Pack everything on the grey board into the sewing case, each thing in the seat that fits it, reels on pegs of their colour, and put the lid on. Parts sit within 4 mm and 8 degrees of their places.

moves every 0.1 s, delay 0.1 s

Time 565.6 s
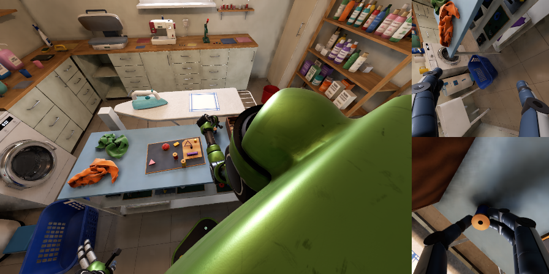C552 R523697429517596523443529423023t500480644i512520646m488520646e523648318 L400675243441569542556572459126t500575645i512426647m488426647e490647177 E452552

R520443503
R533440506500499500500
R546444509
R558454512
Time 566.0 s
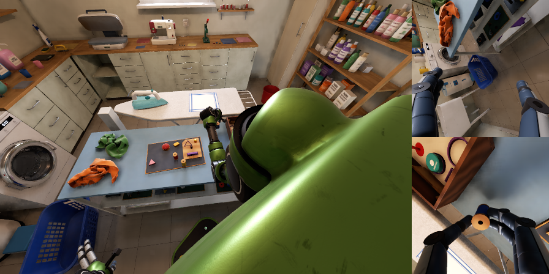C552 R529683430517596524443529423023t500480644i512520646m488520646e525648319 L400676243441569542556572459126t500575645i512426647m488426647e490647177 E452552

R567464513499499500500
R572473515
R575481515
R577488515500499500500
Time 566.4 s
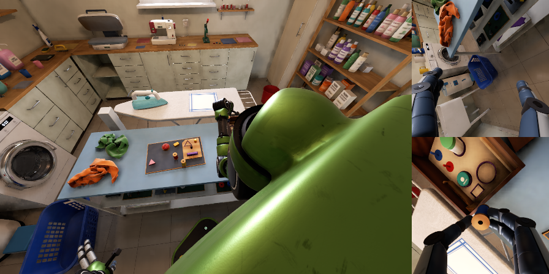C552 R551672435517596522444528422023t500480644i512520646m488520646e532645325 L400675243441569542556572459126t500575645i512426647m488426647e490647177 E452552

R577493515500498500500
R578498515
R577502515
R577506515500499501500
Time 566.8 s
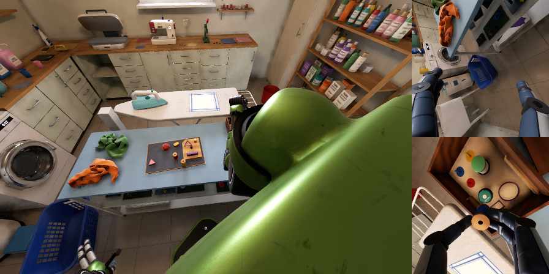C552 R571671440516596522445527421023t500480644i512520646m488520646e538643330 L400675243441569542556572459126t500575645i512426647m488426647e489647177 E452552

R576511515
R572518514500499500500
R564525512500499500500
R550531509
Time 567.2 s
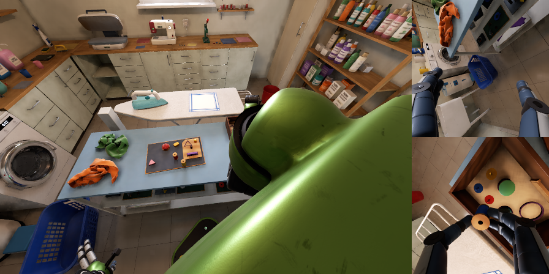C552 R594675445515596522446526420023t500480644i512520646m488520646e548637336 L400675243441569542556572459126t500575645i512426647m488426647e489647177 E452552

R535534505
R520531502
R509526500
R503517499
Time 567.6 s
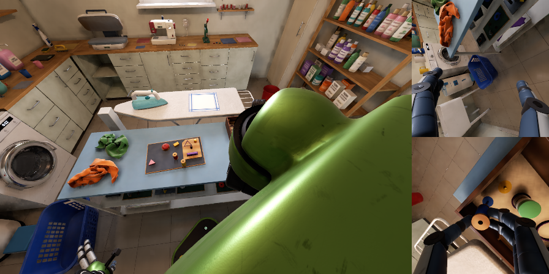C552 R605685447515597522446526420023t500480644i512520646m488520646e555632340 L399675243441569542556572459126t500575645i512426647m488426647e489647177 E452552

R501510499
R500505499
hold
hold
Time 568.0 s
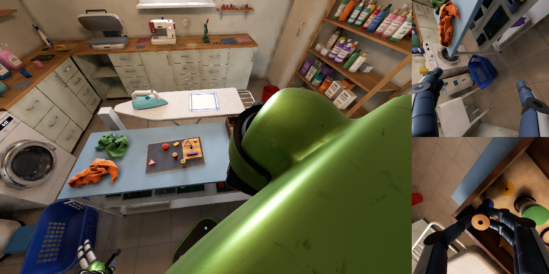C552 R605688447515596522446526420023t500480644i512520646m488520646e555631341 L400675243441569542556572459126t500575645i512426647m488426647e489647177 E452552

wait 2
R499501498499500502500
R499503498497500503500
R499506498
R499509499
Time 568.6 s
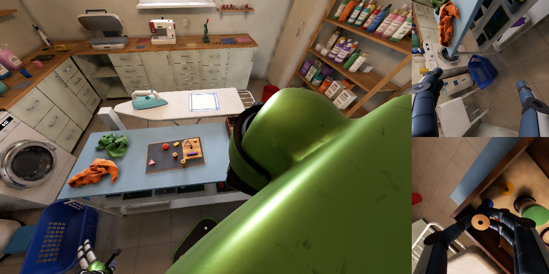C552 R605689447514597521446525420023t500480644i512520646m488520646e556631341 L400675243441569542556572459126t500575645i512426647m488426647e489647177 E452552

R500513499
R500516499
R500518499
R500517499
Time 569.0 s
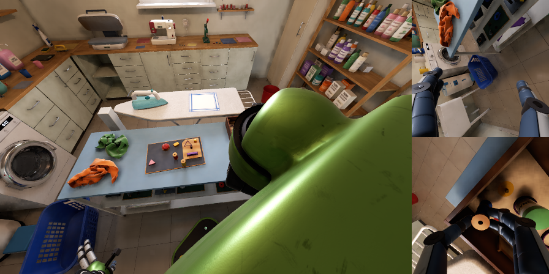C552 R605693447512597519445523419023t500480644i512520646m488520646e556630342 L400675243441569542556572459126t500575645i512426647m488426647e489647177 E452552

R500513499
hold
R500503499
hold
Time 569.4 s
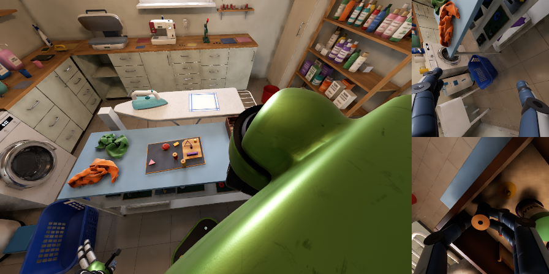C552 R605698447512597519445523419023t500480645i512520646m488520646e557628344 L400675243441569542556572459126t500575645i512426647m488426647e489647177 E452552

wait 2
Rt500503500i500498500m500498500
Rt500501500i500499500m500499500
Rt500499500i500501500m500501500
Rt500498500i500503500m500502500
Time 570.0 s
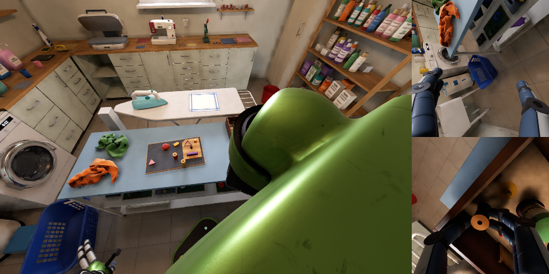C552 R605698447512597519445523419024t500479645i512520646m488519646e557628344 L400675243441569542556572459126t500575645i512426647m488426647e489647178 E452552

Rt500497500i500504500m500504500
hold
hold
Rt500498500i500502500m500502500
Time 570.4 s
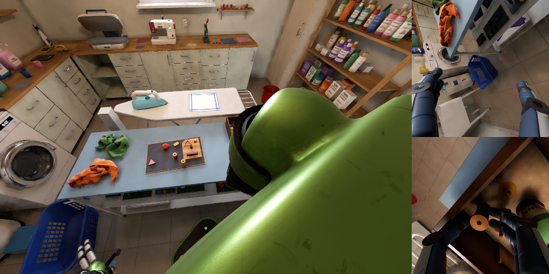C552 R605698447512597519445523419030t500476645i512523646m488522646e557628344 L400675243441569542556572459126t500575645i512426647m488426647e489647177 E452552

R499496498t500496500i500504500m500505500
R497487497t500494500i500506500m500506500
R492475495
R480463490500500501500
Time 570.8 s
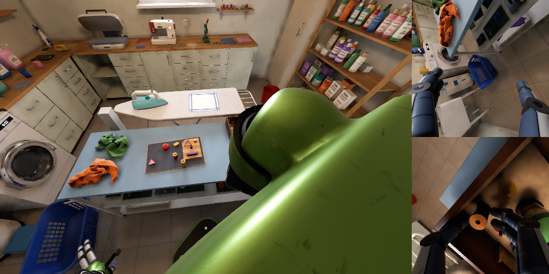C552 R604698447512597519445523419037t500472645i512527646m488527646e556629343 L400675243441569542556572459126t500575645i512426647m488426647e489647177 E452552

R466458483499500501500
R451460476t500499500
R440467472498500501500
R434477468497501501500
